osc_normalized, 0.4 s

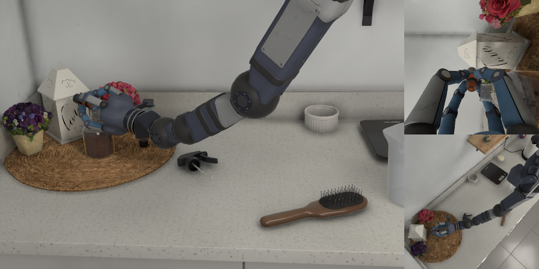R 559 -338 136, 85 -52 9, 42 57 -71, 19, tips 0 -16 147, 17 0 146, 0 18 146, -17 0 146. Base. Camera 129 890 609, 11 -90 -41, -99 -11 -4

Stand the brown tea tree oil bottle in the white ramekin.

[0.004, -0.007, -0.007, 0.074, 0.107, 0.000, 0.95, 0.000, 0.000, 0.000, 0.000, 0.000, 0.000, 0.000, 0.000, 0.000, 0.000, 0.000, 0.000, 0.000, 0.000, 0.000]
